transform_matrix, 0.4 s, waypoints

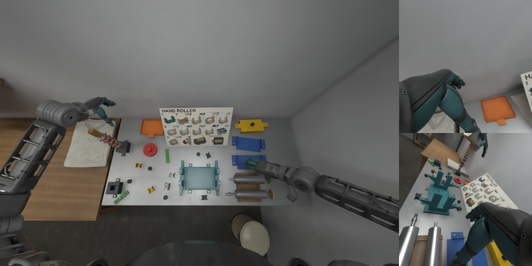R 281 -295 1002, 1 0 -100, 53 85 0, 96, tips 15 -12 123, 21 106 124, 4 106 125, -13 107 122. L 537 423 1151, 1 -18 -98, -98 -21 2, 96, tips 15 12 123, 21 -106 124, 4 -106 125, -13 -107 122. Base. Head 0 69. Camera 216 0 1722, 36 0 -93, 0 -100 0
right matrix: -0.850 0.526 0.011 0.281 0.526 0.850 -0.003 -0.295 -0.011 0.004 -1.000 1.002; gripper: 0.096; thumb: 0.015 -0.012 0.123; index: 0.021 0.106 0.124; middle: 0.004 0.106 0.125; ring: -0.013 0.107 0.122
left matrix: 0.211 -0.977 0.013 0.537 -0.962 -0.210 -0.177 0.423 0.176 0.025 -0.984 1.151; gripper: 0.096; thumb: 0.015 0.012 0.123; index: 0.021 -0.106 0.124; middle: 0.004 -0.106 0.125; ring: -0.013 -0.107 0.122
base: 0.000 0.000 0.000
head: 0.001 1.201

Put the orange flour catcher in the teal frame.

right matrix: -0.850 0.527 0.011 0.281 0.527 0.850 -0.002 -0.295 -0.011 0.004 -1.000 1.003
left matrix: 0.170 -0.985 0.003 0.555 -0.977 -0.169 -0.131 0.394 0.129 0.019 -0.991 1.049
